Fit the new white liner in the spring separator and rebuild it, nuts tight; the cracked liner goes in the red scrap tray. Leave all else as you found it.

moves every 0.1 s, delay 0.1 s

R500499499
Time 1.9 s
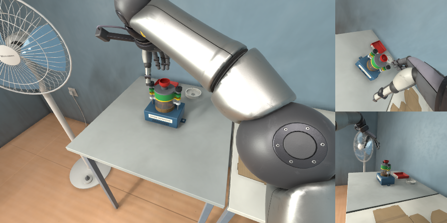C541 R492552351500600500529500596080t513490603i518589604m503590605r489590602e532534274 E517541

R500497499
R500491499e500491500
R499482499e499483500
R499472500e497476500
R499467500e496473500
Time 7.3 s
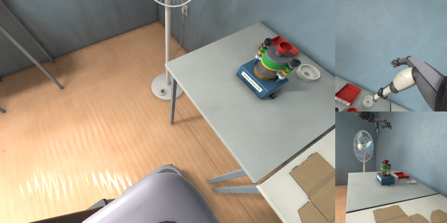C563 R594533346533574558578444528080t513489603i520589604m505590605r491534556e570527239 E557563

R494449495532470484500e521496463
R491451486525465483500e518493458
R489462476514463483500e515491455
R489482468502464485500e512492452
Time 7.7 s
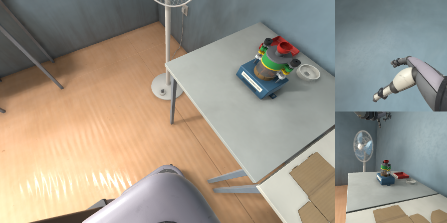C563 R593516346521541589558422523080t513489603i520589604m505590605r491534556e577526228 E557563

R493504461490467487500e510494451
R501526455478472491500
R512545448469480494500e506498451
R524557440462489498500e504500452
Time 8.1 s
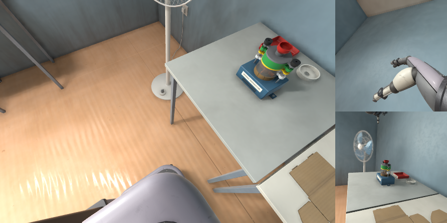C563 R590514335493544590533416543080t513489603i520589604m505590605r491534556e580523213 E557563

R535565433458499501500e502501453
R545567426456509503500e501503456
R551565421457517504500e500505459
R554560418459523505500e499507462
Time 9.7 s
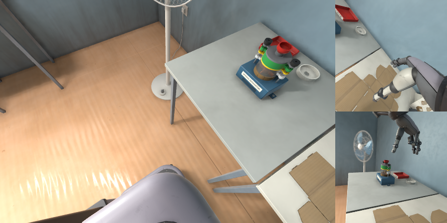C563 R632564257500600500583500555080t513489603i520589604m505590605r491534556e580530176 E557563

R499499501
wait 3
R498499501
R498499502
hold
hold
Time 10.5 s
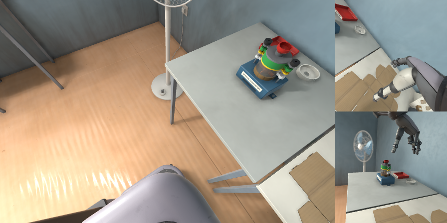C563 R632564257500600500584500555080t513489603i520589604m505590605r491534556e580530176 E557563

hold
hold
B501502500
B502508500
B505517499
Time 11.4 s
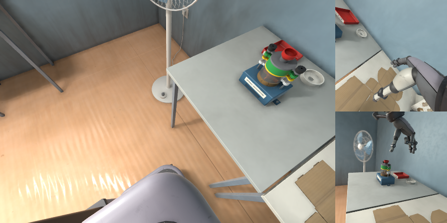C563 R632564258500600500584500555080t513489603i520589604m505590605r491534556e580530177 E557563

B516555497
B518559497
B520563496
B521566496
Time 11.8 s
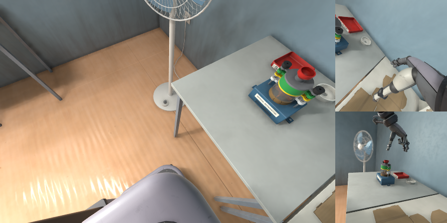C563 R632564258500600500584500555080t513489603i520589604m505590605r491534556e580530177 E557563

B521568496
R499499501 B520569496
B520568495
B520565496
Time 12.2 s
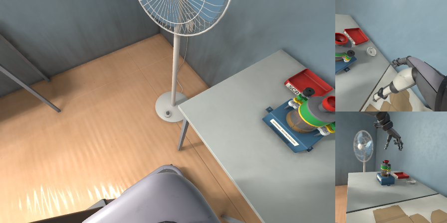C563 R632564257500600500584500555080t513489603i520589604m505590605r491534556e579530180 E557563

B519562496
B517558496
B516553497
B514546498
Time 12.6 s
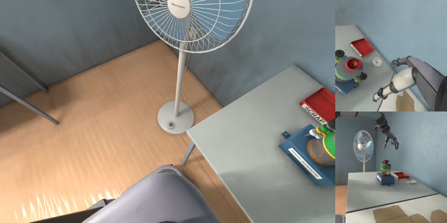C563 R632564257500600500584500555080t513489603i520589604m505590605r491534556e580530176 E557563

B512539498
B509531498
B507522498
B504513499
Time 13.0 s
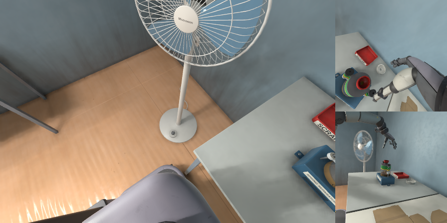C563 R632564257500600500584500555080t513489603i520589604m505590605r491534556e580530176 E557563

hold
hold
B500500500
E492499
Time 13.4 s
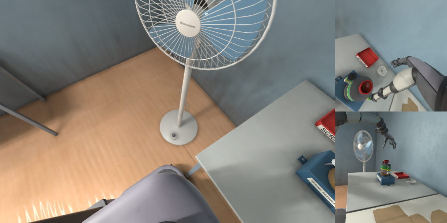C563 R632564257500600500584500555080t513489603i520589604m505590605r491534556e580530176 E557563

E472495
E442489
E409482
E380476
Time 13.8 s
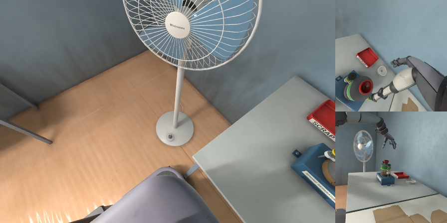C562 R629564269500600500578500562080t513489603i520589604m505590605r491534556e585530184 E551562

E358472
E345470
E343470
E350471
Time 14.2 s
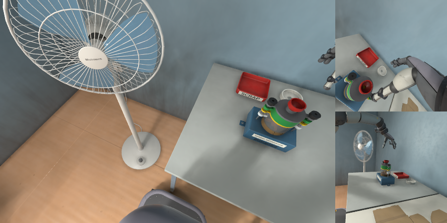C556 R590566328500600500534500594080t513489603i520589604m505590605r491534556e598532233 E520556

E368474
E394479
E427486
hold
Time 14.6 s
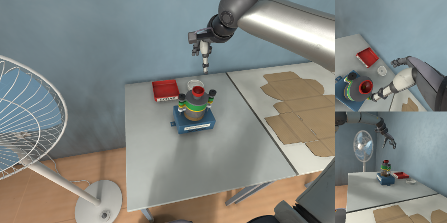C549 R520569359500600500476500597080t513489603i520589604m505590605r491534556e579535284 E486549

hold
hold
hold
hold
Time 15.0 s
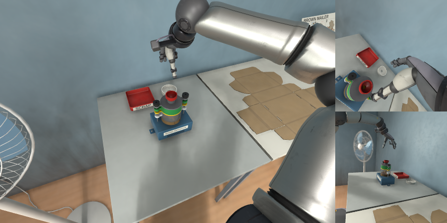C548 R502569360500600500463500593080t513489603i520589604m505590605r491534556e571535294 E478548

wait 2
R501508497
R503517496
R505528494
R506534493
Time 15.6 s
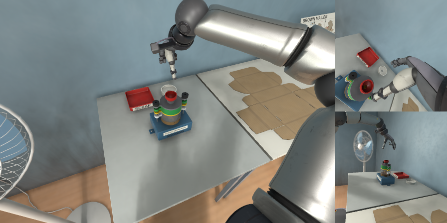C548 R502572360500600500462500593080t513489603i520589604m505590605r491534556e573537294 E478548

R506533493
R505528493
R503518495
hold
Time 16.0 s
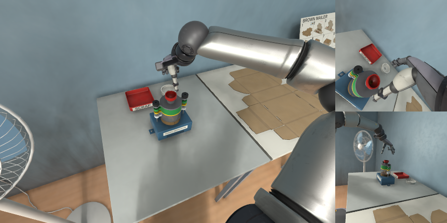C548 R504582358500600500462500593080t513489603i520589604m505590605r491534556e575539294 E478548

hold
R499500499
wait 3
R499504499t500508501i500489501m500492500
R499508499500501500500t500512501i500485501m500488500
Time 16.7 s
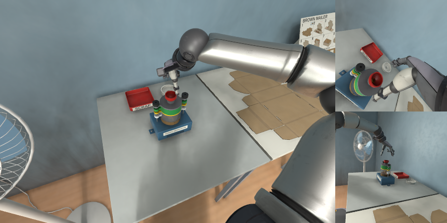C548 R504584357500600500462500593080t513489603i520589604m505590605r491534556e576540294 E478548

R499512499t500512501m500488500
R498513499t500505500i500496500m500495500
R498514498t500505500i500498500m500495500e501506503
R498515498t500507500i500496500r500500499e502507503
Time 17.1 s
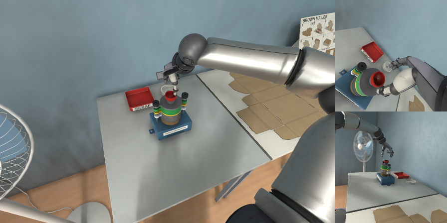C548 R504587357500600500463500593062t513502605i520575605m505577605r491534556e576541294 E478548

R499515498t501526498i499487500m500488499r500500498
R499515499t500508500i500497500m500496500r500500499
R500516499t500495500i500504500m500501500r500500501
R499516499
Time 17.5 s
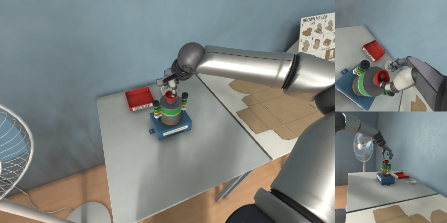C548 R504592357500600500463500593037t513518604i519566606m505569605r491534554e576542295 E478548

R499511499r500500501
hold
hold
Rt500499500
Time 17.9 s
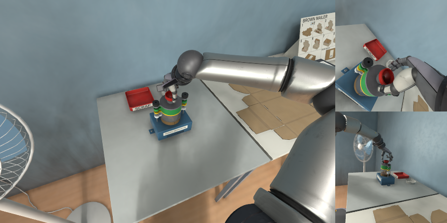C548 R504596357500600500463500593055t513506605i519574606m505573605r491534556e577543295 E478548

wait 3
Rt500504500i500496500m500495500
hold
Rt500504500i500496500m500495500
Rt500504500i500496500m500495500
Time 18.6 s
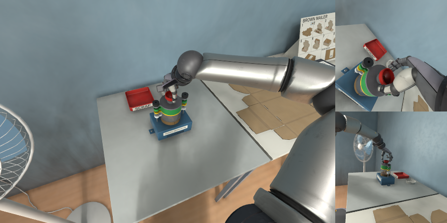C548 R504596357500600500463500593050t513507605i519571606m505570605r491534556e576543296 E478548

Rt500504500i500496500m500495500
Rt500504500i500495500m500495500
Rt500504500i501495500m500495500
Rt500499500i501495500m499500500
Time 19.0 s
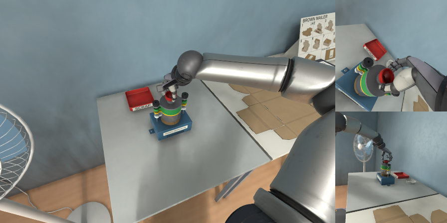C548 R504596357500600500463500593041t513511605i519566606m505565605r491534556e577543295 E478548

Ri500495500m500501500
Rt500501500i500499500m500499500
Rt500513499i499495499m500493499r500500499
R500500499t501523496i499490498m500489497r500500497
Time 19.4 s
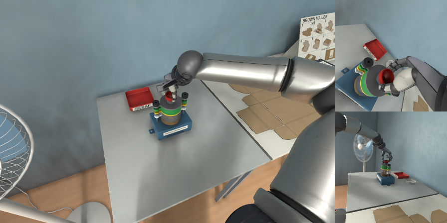C548 R504596357500600500463500593041t513510605i520562606m505564605r491534556e577543295 E478548

hold
Rt502522495i499488497m500488496
R499494500i498487497r500500498
R499483500t501522495m500487496r500500498
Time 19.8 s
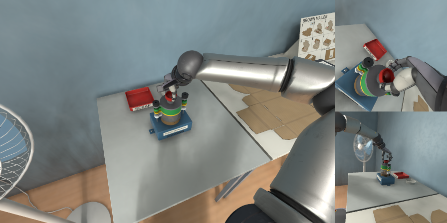C548 R504596357500600500463500593036t513513605i520562605m505563605r491534553e577543295 E478548

R492473498t501523494r500500498
R479468495t502524494r500500498
R461476491500500499500t502525494r500500498
R443493488i499487497m499487496r500501498e457479514
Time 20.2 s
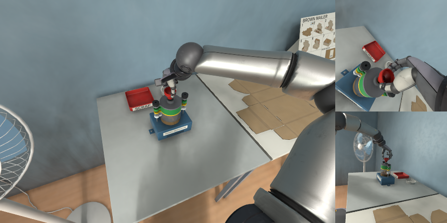C548 R502590357499600500463500593036t513513604i520561605m506562605r491534551e575541295 E478548

R431509486t502526494r500501498e446482519
R425520485t502527493e439487520
R424523485t503529492i498486496m500486495r500501499e434491518
R423524484t503530491i498485496m500485495r500501499e431496515
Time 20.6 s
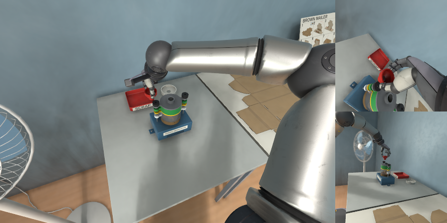C548 R483590353501600500463500593036t513513605i521561605m505562605r491535548e559534300 E478548

R427528484e432502513
R433535485r500501499e435509511
R447545488e445516511
R465555492e458521511
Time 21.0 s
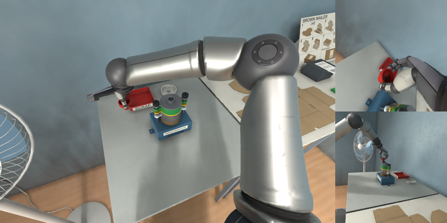C548 R457601348501600500463500593035t513513604i521561605m505562605r491536547e533535306 E478548

R482561495e471524511
R493564498e478527511
R498561499e483528511
R500555499
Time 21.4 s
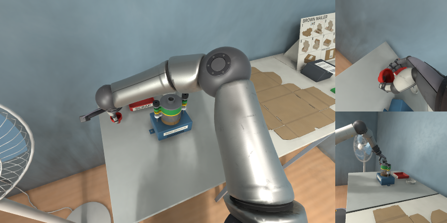C548 R450618347501600500464500593035t513513604i521561605m505562605r491536547e525541308 E478548

R500543499
R500531499
R500519499
hold
